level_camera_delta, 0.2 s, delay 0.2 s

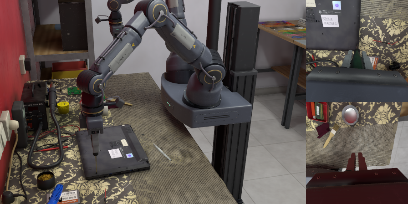R -186 514 1836, 0 100 0, -24 0 97, 8. L -184 621 1034, 0 100 0, 25 0 -97, 26. Base. Camera 747, 0 41 91, 100 -1 0

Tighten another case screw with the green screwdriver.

R500500500500500500501 L500506499500534500474 B500500500
